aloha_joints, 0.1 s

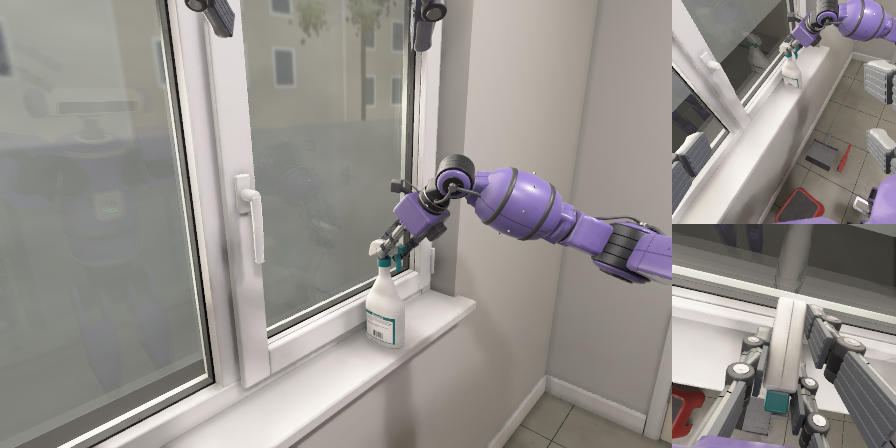R joints 55 63 -21 96 -125 79 30, 693 -330 1188, 65 1 -76, 1 -100 0, 23. L joints 84 87 0 110 -56 89 16, 367 172 1583, 48 -68 -55, -80 -60 5, 128. Torso joints 538. Camera 127 396 1527, 68 -67 -29, -71 -71 -2
[1.465, 1.519, -0.001, 1.915, -0.980, 1.548, 0.288, 1.00, 0.966, 1.100, -0.363, 1.672, -2.185, 1.379, 0.522, 0.18, 0.538]

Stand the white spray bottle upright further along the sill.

[1.454, 1.520, 0.004, 1.916, -0.979, 1.546, 0.284, 1.00, 0.989, 1.087, -0.376, 1.754, -2.208, 1.433, 0.605, 0.10, 0.539]
